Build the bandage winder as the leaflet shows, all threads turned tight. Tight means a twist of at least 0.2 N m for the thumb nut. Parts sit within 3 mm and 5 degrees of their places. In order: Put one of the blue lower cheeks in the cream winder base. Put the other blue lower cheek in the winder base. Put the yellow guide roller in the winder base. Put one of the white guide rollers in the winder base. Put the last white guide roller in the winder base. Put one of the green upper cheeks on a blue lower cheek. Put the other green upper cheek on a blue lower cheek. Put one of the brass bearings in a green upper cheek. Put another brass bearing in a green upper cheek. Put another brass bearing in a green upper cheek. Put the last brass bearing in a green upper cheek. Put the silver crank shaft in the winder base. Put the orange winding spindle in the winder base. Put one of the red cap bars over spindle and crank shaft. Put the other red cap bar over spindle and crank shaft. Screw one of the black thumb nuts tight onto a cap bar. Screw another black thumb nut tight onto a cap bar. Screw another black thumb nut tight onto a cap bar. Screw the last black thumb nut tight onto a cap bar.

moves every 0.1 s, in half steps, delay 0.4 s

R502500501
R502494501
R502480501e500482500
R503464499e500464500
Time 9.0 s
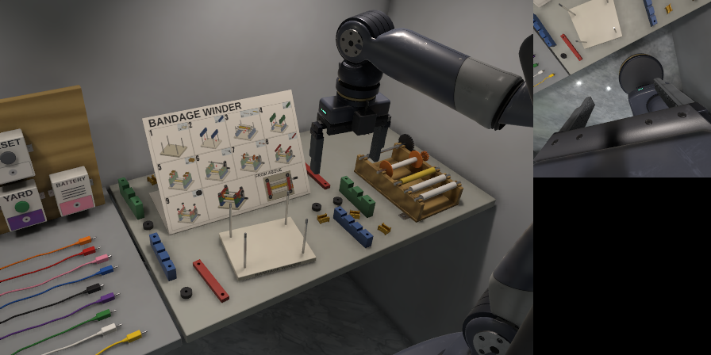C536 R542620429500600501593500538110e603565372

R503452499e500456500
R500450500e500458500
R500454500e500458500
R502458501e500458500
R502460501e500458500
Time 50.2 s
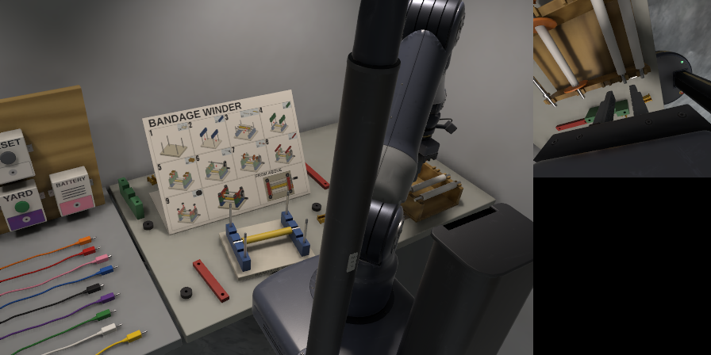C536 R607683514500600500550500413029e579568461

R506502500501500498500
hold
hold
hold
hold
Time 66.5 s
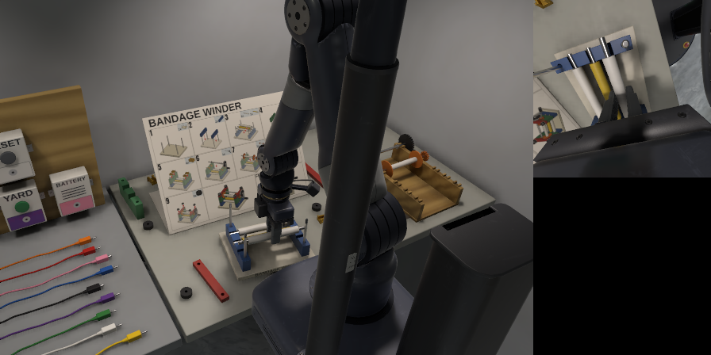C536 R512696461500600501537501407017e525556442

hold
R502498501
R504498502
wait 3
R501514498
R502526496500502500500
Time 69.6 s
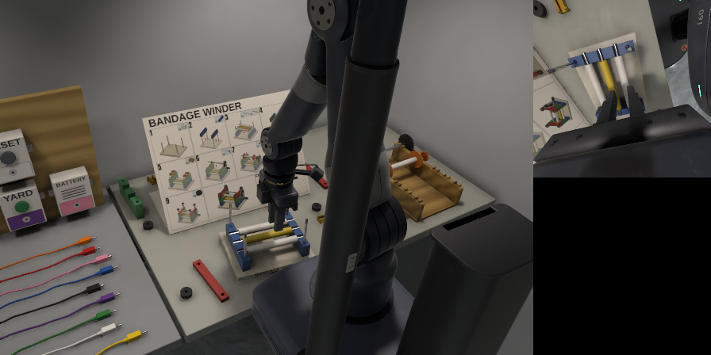C536 R515682464500600501546501411021e539549427

R583524576501432498500
R583526576501434498500
R583526576501434498500
R585526577501432498500
R583526576501432498500
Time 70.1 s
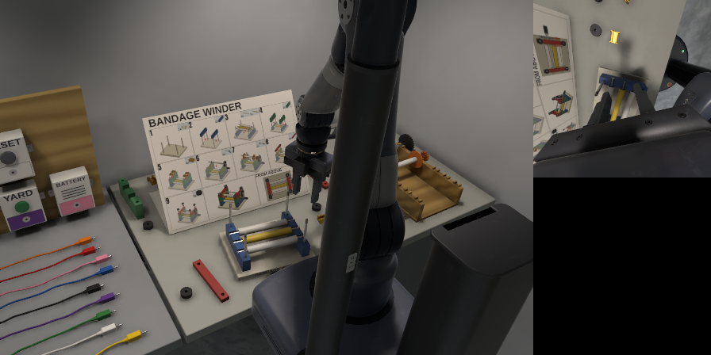C536 R535679483499600501587501450042e545551438

R583526576501434498500
R580528573501436498500
R572530565501442498500
R555530549501456498500
R535526530501472498500
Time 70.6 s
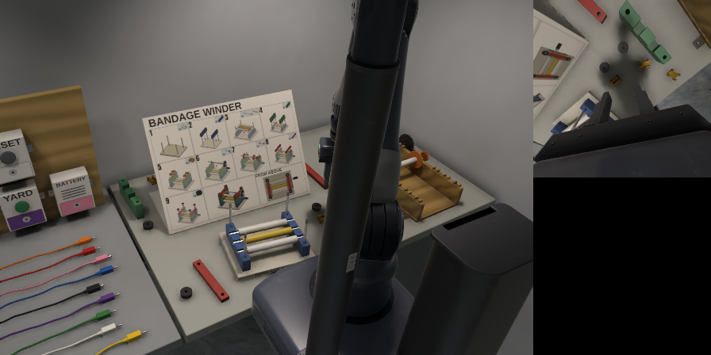C536 R555684501500600500600500504042e552557452

R516516513
R505506504502496501500
hold
hold
hold
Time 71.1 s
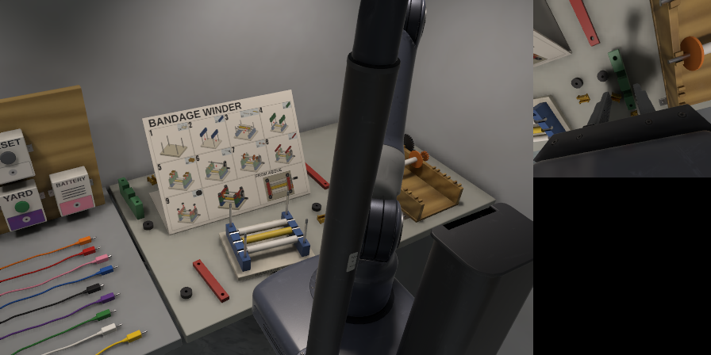C536 R572692517500600500587499549042e561567466

hold
R499498497
R497498497
hold
hold
hold
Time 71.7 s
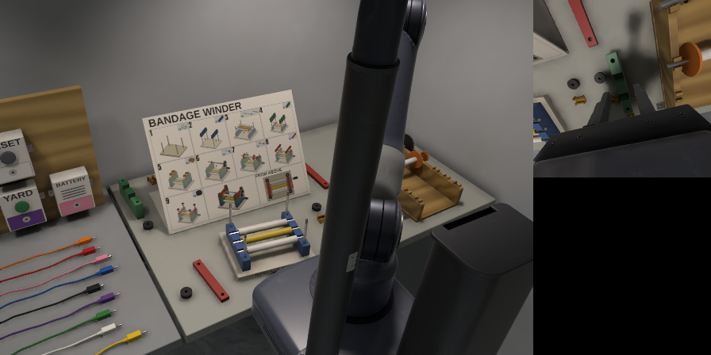C536 R572692517500600501587500550042e561567466

R501514498500502500500
R499530497500504500500
R500538496
R500540496500502500500
R499538497
R500530500
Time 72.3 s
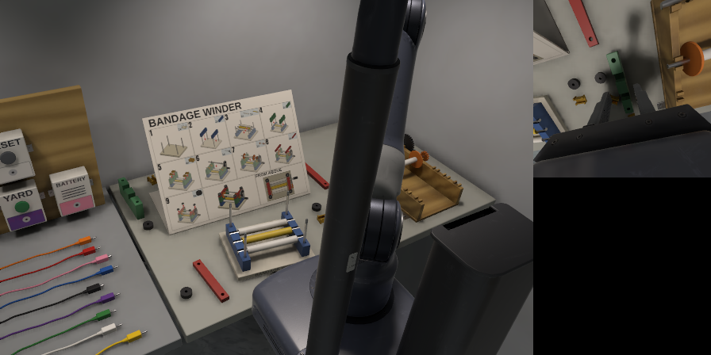C536 R572694517500600501587499549042e562569468

R500516500
hold
hold
R501498498501500498460
R501500498500500500460
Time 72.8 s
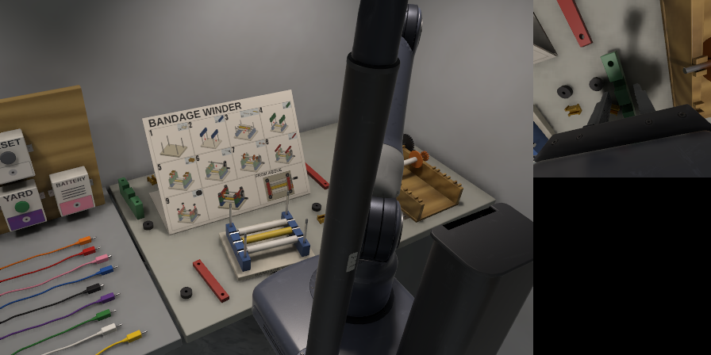C536 R571704517500600501588500548042e563574473

R499500497500500500463
hold
hold
hold
hold
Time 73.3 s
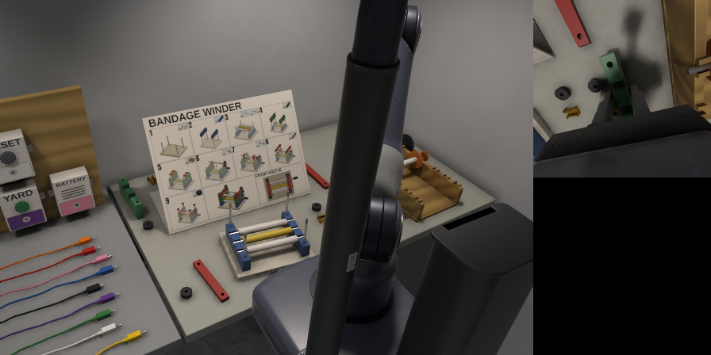C536 R572704517500600501588499548023e563574473

hold
R499478497
R494456493
R479434478500502500500
R462422462500504500500
R445424446500506500500
R434436435500506500500
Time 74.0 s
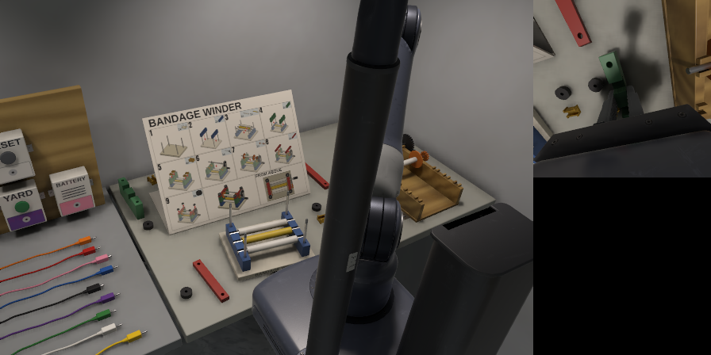C536 R571703516501600501588499548019e562573472

R428448428499506502500
R425454425499506502500
R425456425499506502500
R424458424499506502500
R425462427497506501500
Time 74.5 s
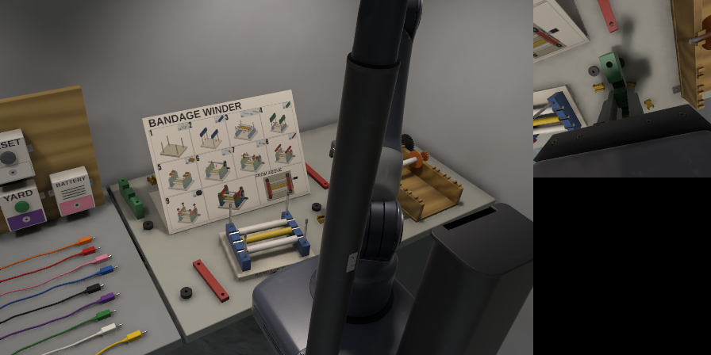C536 R558683503501600502590498544019e552556450

R429468431498506499500
R446482447500504500500
R464494463499504502500
R482500481
hold
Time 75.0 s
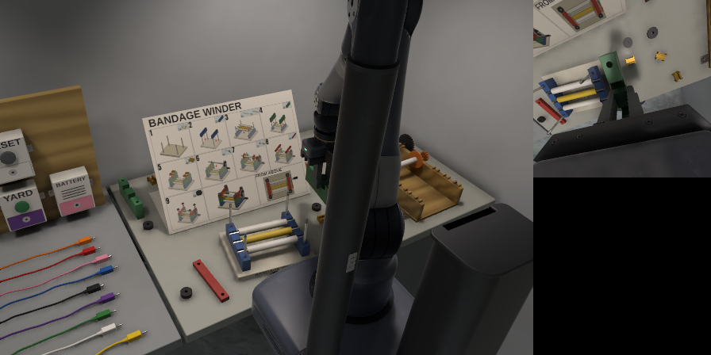C536 R538672483501600501592499538019e546549428

hold
hold
hold
hold
R502500501
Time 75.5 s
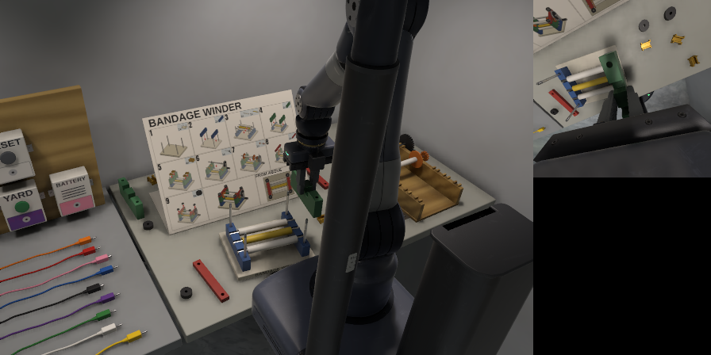C536 R531671476500600501593500536019e545548424

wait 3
R491500496
R483502493
R481504490
R481504490
R488504493
R494504498
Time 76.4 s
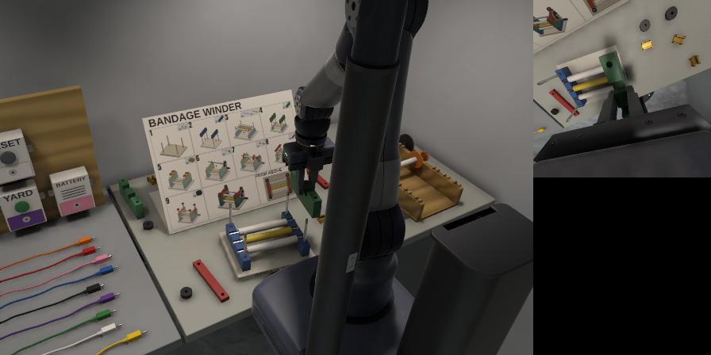C536 R530672476500600501593499536019e545548425

R500510500
R502516501
R502518501
R501518498
R501510498
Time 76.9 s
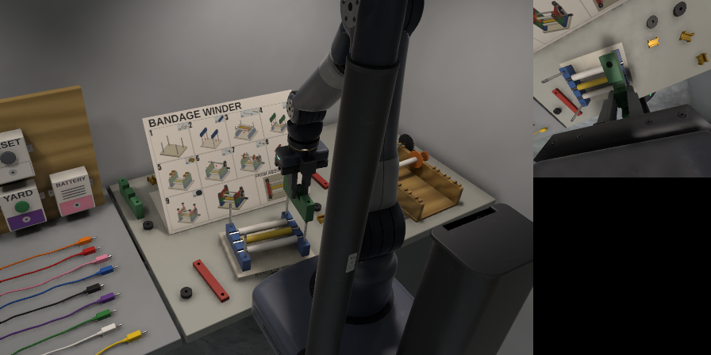C536 R526674474500600501593500536019e544548426

hold
hold
hold
R502516501
R502536501
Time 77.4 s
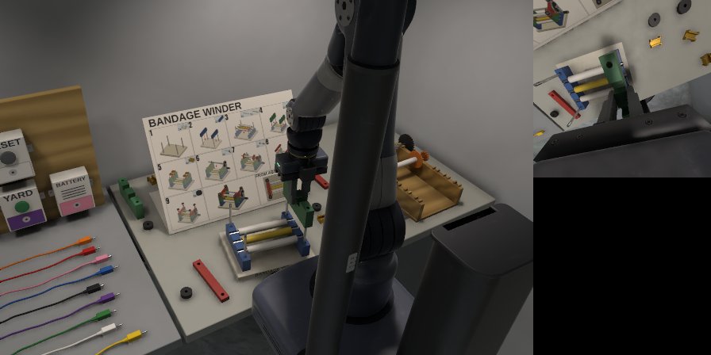C536 R526677474500600501593500536019e542549430

R500552500
R501558498
R503548499
R503532499
R501514498
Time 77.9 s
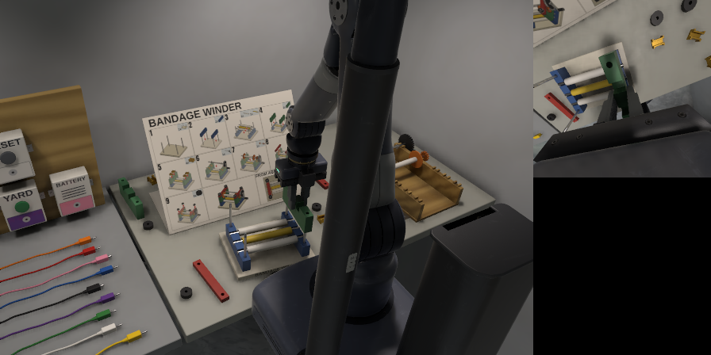C536 R526684474500600501593500536019e539552437

hold
hold
R503502499500500500512
hold
hold
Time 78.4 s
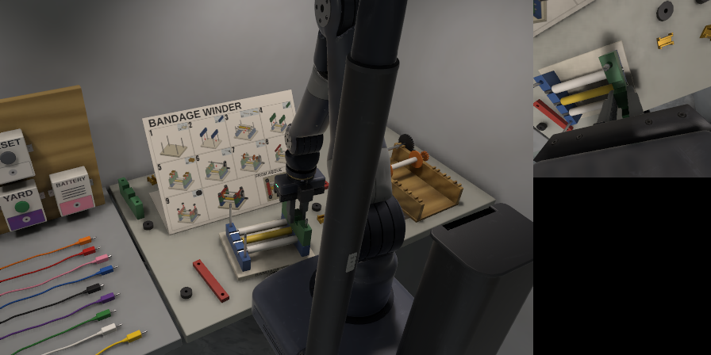C536 R526692474500600501593500536019e536555445

R500500500
hold
hold
R500480500
R500460500
R493436497500498500500
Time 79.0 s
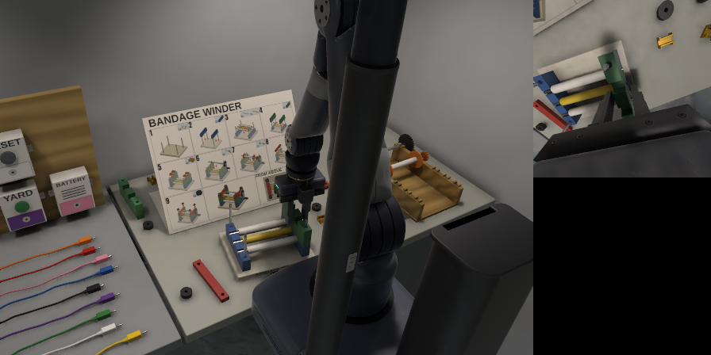C536 R526692474500600500593500536032e536555446

R480422491500494500510
R451432482500488500500
R424454470501484498500
R406476465501480498500
R401490462500478500500
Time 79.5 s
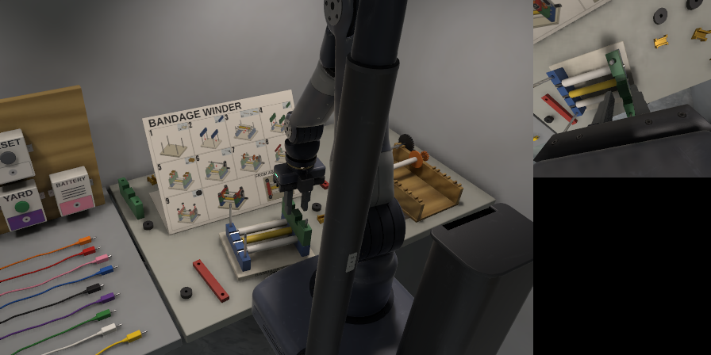C536 R524680474500600501592500538033e541550432

R400500464500478500500
R399502466500478500500
R398504470500478500500
R398508474500478500500
R397514480500476500500
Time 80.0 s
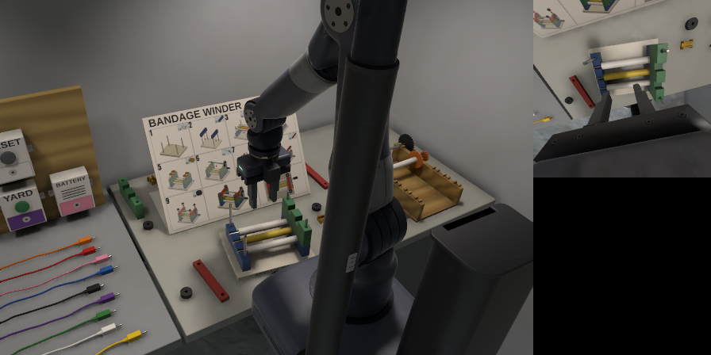C536 R503673465501600502585498552042e537549425

R393520485500476500500
R397524491500478500500
R397528498500480500500
R401530508500480500500
R403534520502482501500
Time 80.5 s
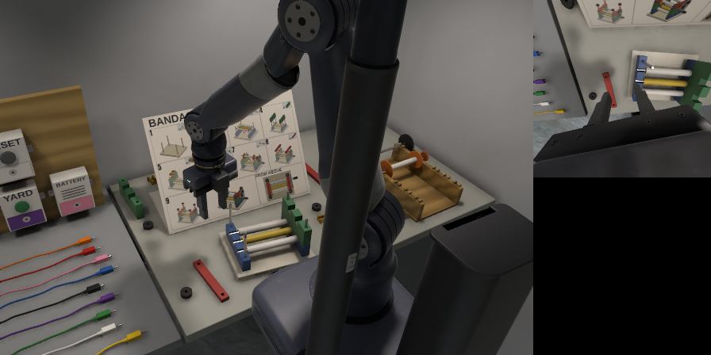C536 R472675458502600503571496571042e518554428

R408536533502484501500
R414534544500488500500
R423532554500492500500
R436530560501494503500
R457524551
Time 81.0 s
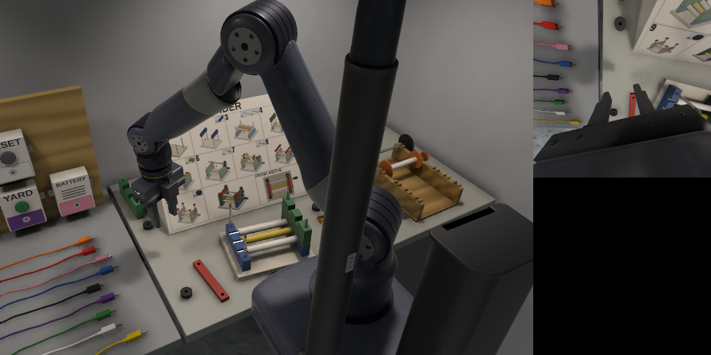C536 R444684462503600505557494582042e497567433

R474514537
R488506519
hold
hold
hold
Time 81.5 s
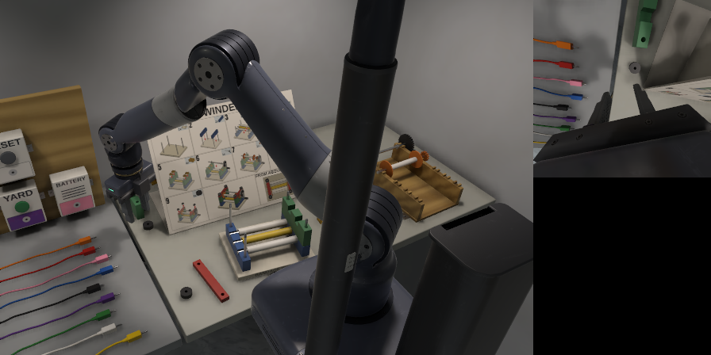C536 R429691475503600505553495585042e486581442

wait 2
R503496499
R504496500
hold
R503498499
hold
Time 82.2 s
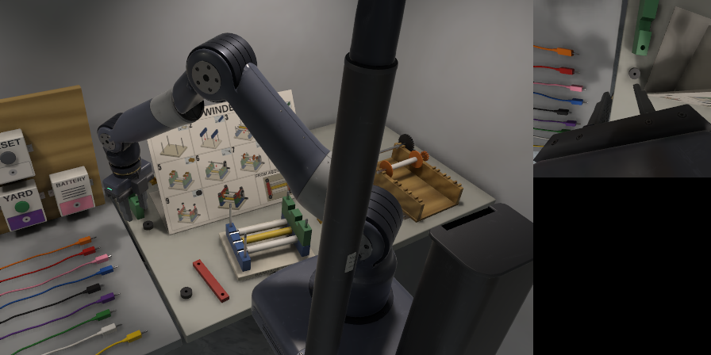C536 R428691476502600505553495584042e486581442

hold
R494502515500496500500
R484506532500494500500
R478510543500492500500
R473510547500492500500
R474512550500492500500
R474510550502492501500
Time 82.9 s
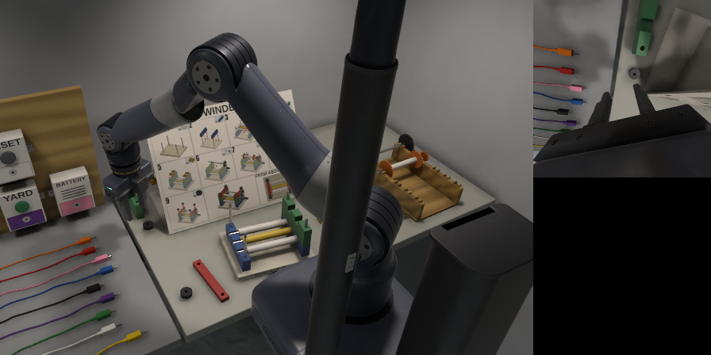C536 R427692478502600505552495585042e485584444

R478508547502498501500
R481506544500508500500
R487504542500522500500
R491500535502534501500
R497498533502544501500
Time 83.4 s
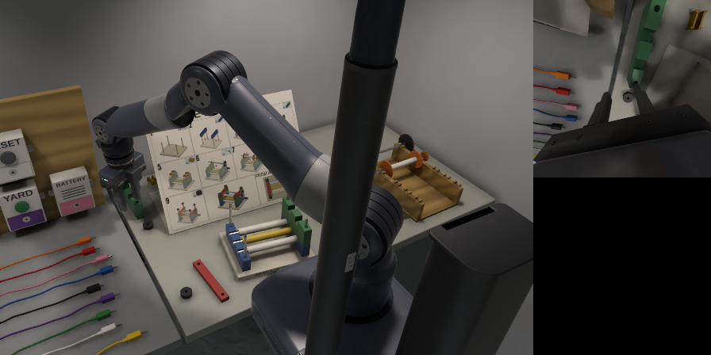C536 R419695491502600505546494589042e480595451

R500496530499548502500
R502496525499542502500
R502496516500530500500
R501496509500516500500
R503498503
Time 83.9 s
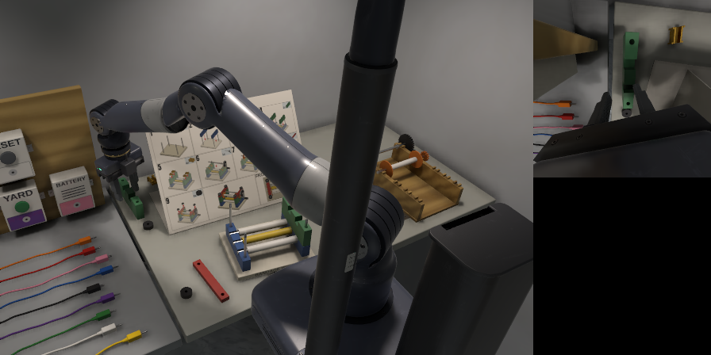C536 R416696501504600505565494575042e479603455

hold
hold
R504514500502504501500
R507530499502506501500
R505536498
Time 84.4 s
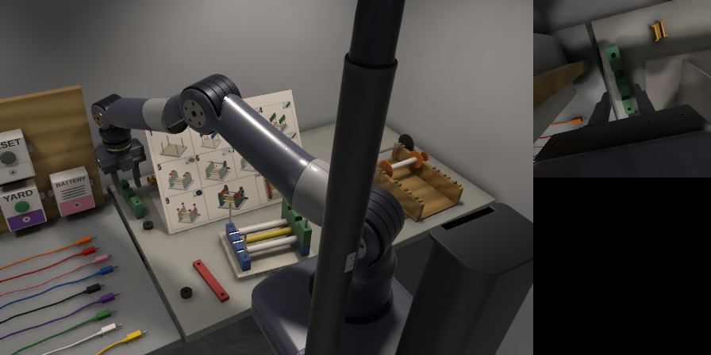C536 R416695505504600503581495558042e479607458

R503532499
R503520499
hold
hold
R503498499500500500460
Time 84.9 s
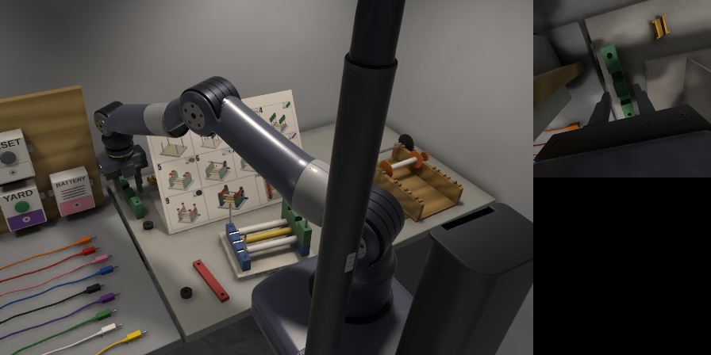C536 R417701505504600504583494556042e478609458

R503498499500500500460
R502498501500500500462
hold
R503498499
hold
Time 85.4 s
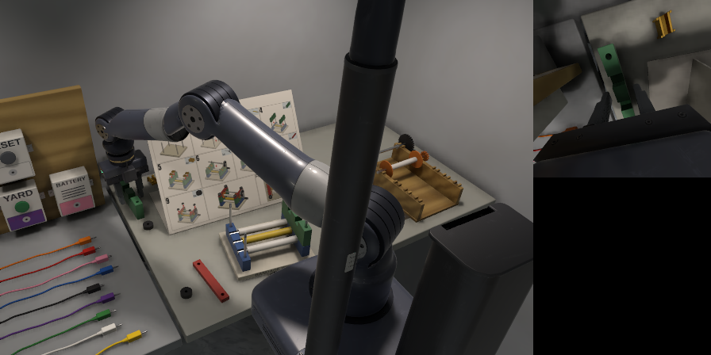C536 R417704505504600504583494556034e478611459

hold
hold
R503488488500494500500
R506478476500488500500
R506472466500482500500
R506474459500478500500
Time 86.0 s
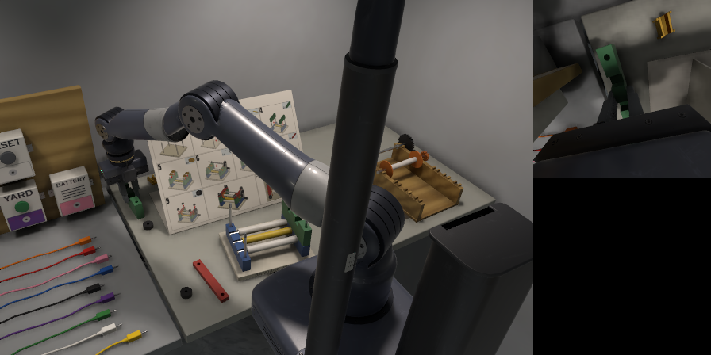C536 R417703505504600504583494556019e478611459

R509474454500476500500
R515472450500480500500
R525472441499488502500
R536470431
R546466426498502499500
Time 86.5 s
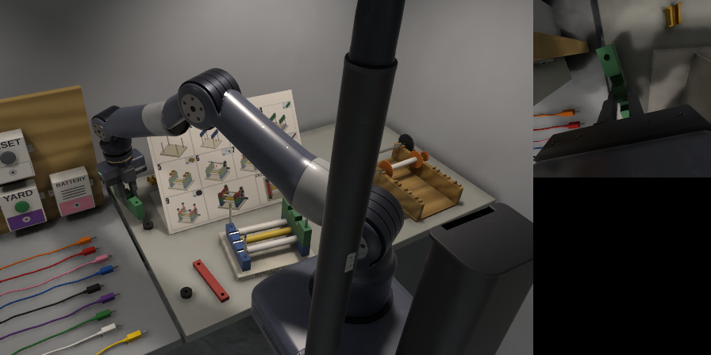C536 R418699497504600505573494568019e479603455

R550466423498506499500
R555464426497508501500
R559460427497508501500
R566456432499510502500
R570454438499514502500
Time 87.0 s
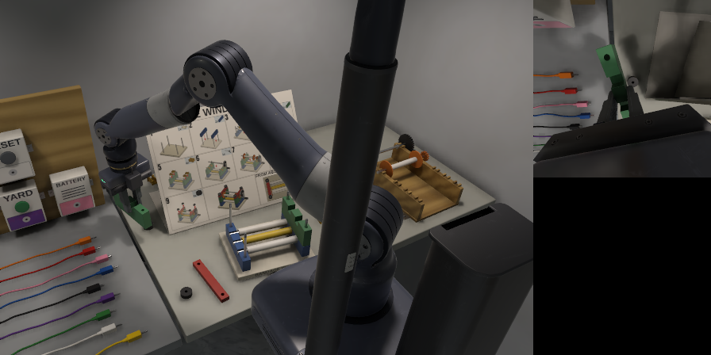C536 R426691479503600504569495572019e484586445

R574450449497516501500
R580446456498518499500
R585446462498520499500
R592448472497520501500
R599456486499520502500
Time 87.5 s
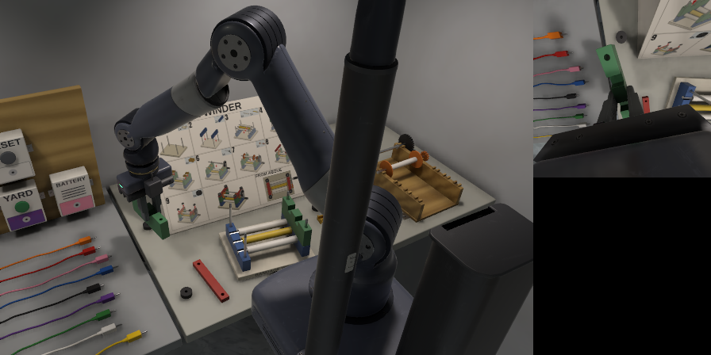C536 R445679460501600503577497564019e501564432

R601468497499518502500
R605482510498518499500
R605494523498516499500
R599504529500514500500
R590510527500512500500
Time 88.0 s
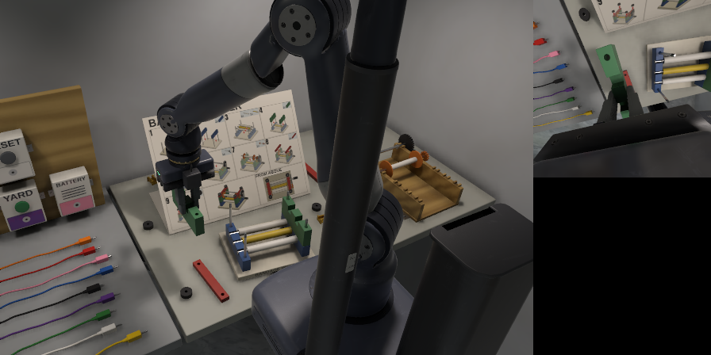C536 R470667453500600501587499549019e524551423

R567516522500508500500
R541518515501506498500
R518512508
hold
hold
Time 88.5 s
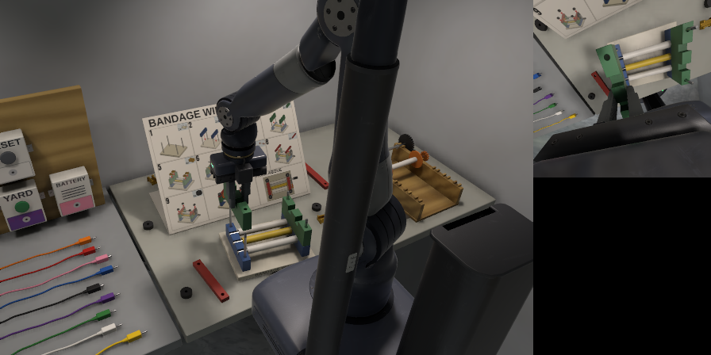C536 R495669459499600500593501538019e537548421

R501498503
R499498502
R492500499
R483504493501500503500
R479506493
R481504494
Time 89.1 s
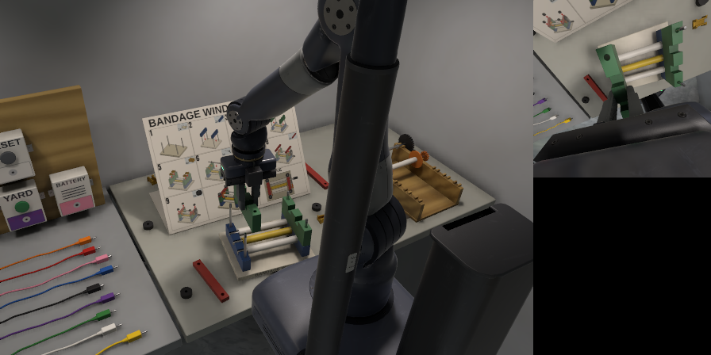C536 R497671460500600501593499536019e536548422

R488504497
R496506498
R501510498
R503516499
R503518499
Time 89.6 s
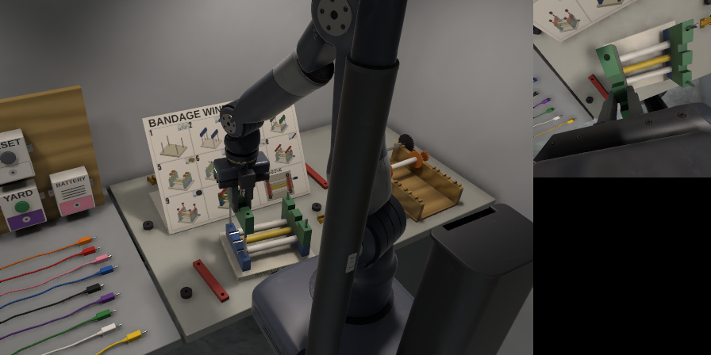C536 R492672459500600501593500537019e533549423

R502516501
R502510501
hold
hold
R501502503
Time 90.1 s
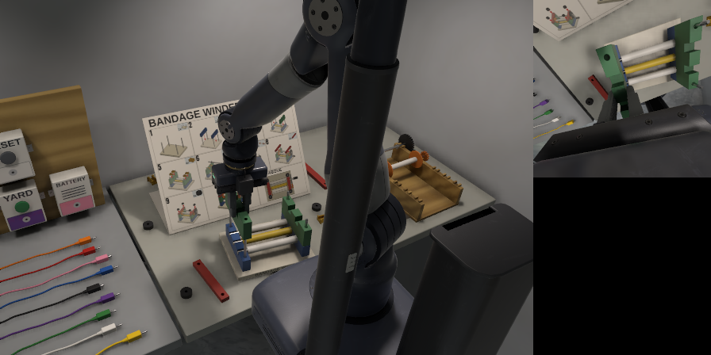C536 R492676459499600501593500537019e530550426

R500502504
hold
R498502504
R497504501
R498504499
R501504498
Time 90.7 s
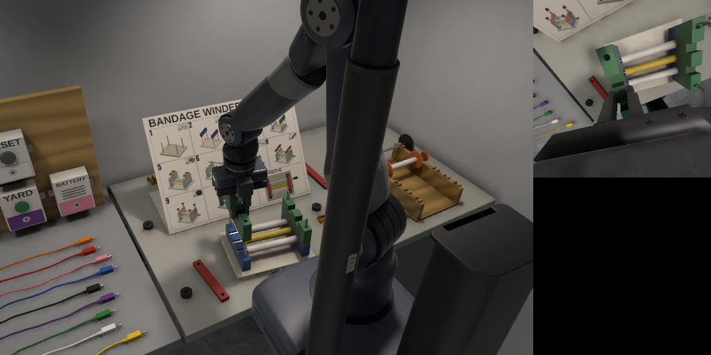C536 R492676459499600502593500537019e530550426

R504500500
hold
R506496500
R506498502
R505498504
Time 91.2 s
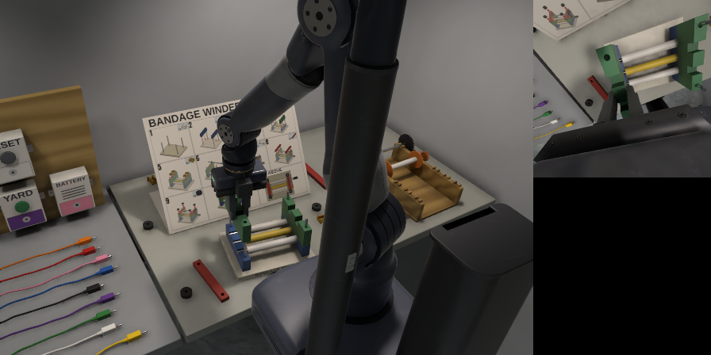C536 R492677459499600501593500537019e530550426

R503500503
R501502503
hold
hold
R502498501
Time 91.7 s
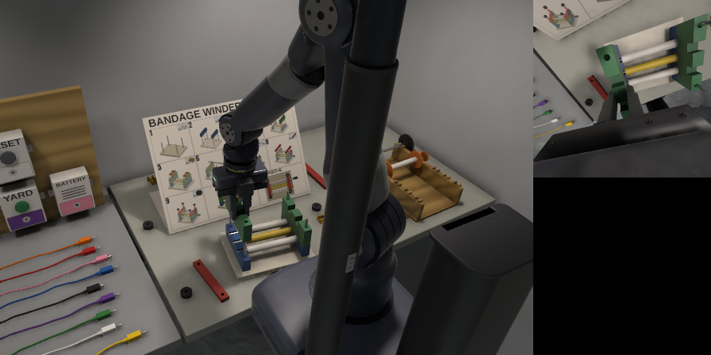C536 R492677459499600501593501537019e530550426

hold
R502500501
R502514501
R502534501
R502550501
R502558501
R502548501
R502530501
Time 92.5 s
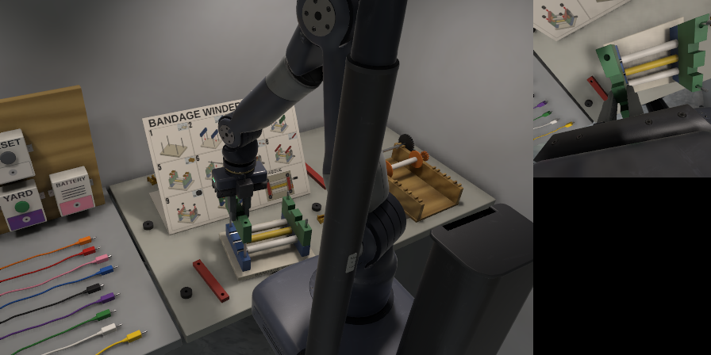C536 R492680459499600501593500537019e527552429

R504514502
hold
hold
R503502499500500500512
hold
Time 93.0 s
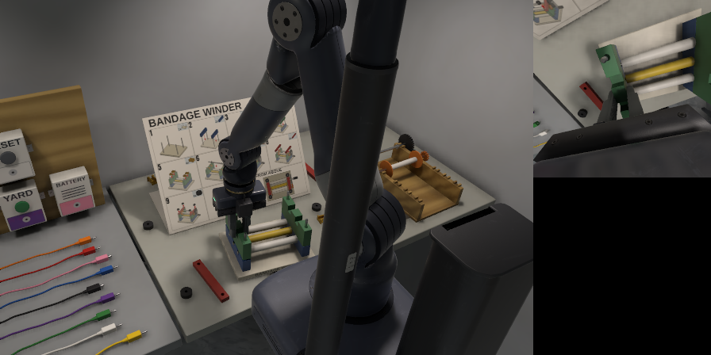C536 R492692459499600501593500537020e518556436

hold
hold
hold
hold
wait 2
R502480501
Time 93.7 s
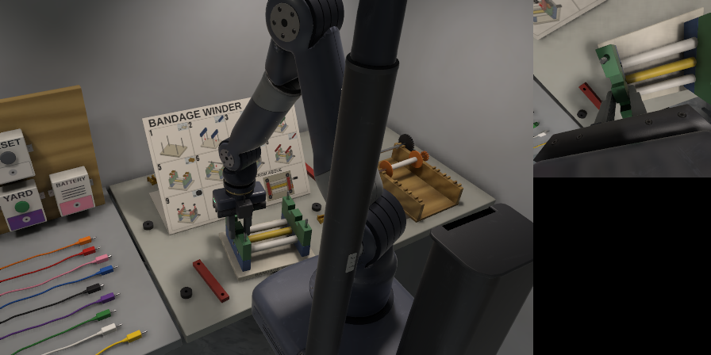C536 R492692459499600501593500537031e518557437

R499456502
R487434501504502502500
R468424499507504503516
R435442499516506504500
R404470501521508507500
R390492503523508508500
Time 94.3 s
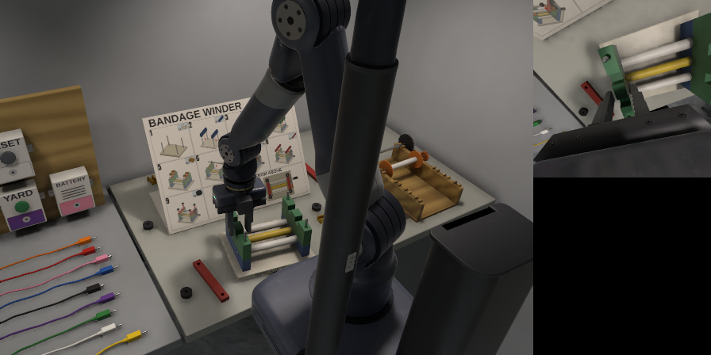C536 R492688459499600501593500537031e522554433

R388504509525508508500
R390516519528510510500
R394524529530512511500
R404532542530512511500
R413540552531510509500
